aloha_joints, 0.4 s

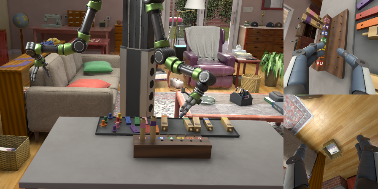R joints 55 13 78 -35 -112 -62, 274 -598 115, 0 0 -100, 100 0 0, 126, tips 0 -75 146, 12 74 147, -12 74 147. L joints 72 13 72 25 -101 -61, 376 596 139, 85 -15 -51, -52 -42 -74, 31, tips 0 25 145, 12 -24 146, -12 -23 146. Torso joints 786. Base. Camera 1790 1198 722, -81 -49 -31, -53 85 3
[1.256, 0.232, 1.254, 0.441, -1.765, -1.058, 0.25, 0.000, 0.025, 0.145, 0.012, -0.024, 0.146, -0.012, -0.023, 0.146, 0.961, 0.219, 1.367, -0.606, -1.961, -1.090, 1.00, 0.000, -0.075, 0.146, 0.012, 0.074, 0.147, -0.012, 0.074, 0.147, 0.786, 0.000, 0.000, 0.000]

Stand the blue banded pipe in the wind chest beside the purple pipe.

[1.284, 0.189, 1.405, -0.109, -1.602, -1.635, 0.25, 0.000, 0.025, 0.145, 0.012, -0.024, 0.146, -0.012, -0.023, 0.146, 0.961, 0.219, 1.367, -0.606, -1.961, -1.090, 1.00, 0.000, -0.075, 0.146, 0.012, 0.074, 0.147, -0.012, 0.074, 0.147, 0.786, 0.000, 0.000, 0.000]
